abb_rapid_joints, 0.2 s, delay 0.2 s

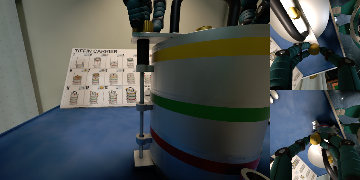R joints 137 66 -83 115 -59 90 86, 392 -104 219, 0 1 -100, -99 12 0, 23, tips 0 -21 145, 12 19 146, -12 19 146. L joints 125 54 -60 122 -62 99 -87, 327 56 218, 1 0 -100, -99 13 -1, 23, tips 0 20 145, 12 -19 146, -12 -20 147. Torso joints 417. Base. Head 16 11. Camera 190 27 153, 94 28 -18, 28 -96 0
T_ROB_R: MoveAbsJ [136.9,65.6,-82.7,115.1,-59.4,89.6,85.7], vmax, fine, tool0;
T_ROB_R: g_MoveTo 22.6;
T_ROB_R: Set_thumb [0.0,-20.8,145.2];
T_ROB_R: Set_index [11.5,19.2,145.9];
T_ROB_R: Set_middle [-11.5,18.6,146.0];
T_ROB_L: MoveAbsJ [125.1,53.7,-60.2,122.0,-61.9,99.0,-86.6], vmax, fine, tool0;
T_ROB_L: g_MoveTo 22.6;
T_ROB_L: Set_thumb [0.0,20.1,145.1];
T_ROB_L: Set_index [11.5,-19.2,146.1];
T_ROB_L: Set_middle [-11.5,-19.9,146.6];
Set_torso [416.5];
Set_base [0.0,0.0,0.0];
Set_head [16.4,10.5];

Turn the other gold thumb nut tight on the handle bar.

T_ROB_R: MoveAbsJ [131.6,64.8,-75.8,115.1,-61.3,92.9,41.5], vmax, fine, tool0;
T_ROB_R: g_MoveTo 22.5;
T_ROB_R: Set_thumb [0.0,-18.6,146.1];
T_ROB_R: Set_index [11.5,18.2,146.9];
T_ROB_R: Set_middle [-11.5,17.3,147.0];
T_ROB_L: MoveAbsJ [131.2,56.0,-67.7,122.0,-59.8,93.7,-44.2], vmax, fine, tool0;
T_ROB_L: g_MoveTo 22.4;
T_ROB_L: Set_thumb [0.0,18.2,145.1];
T_ROB_L: Set_index [11.5,-17.4,146.1];
T_ROB_L: Set_middle [-11.5,-17.1,146.5];
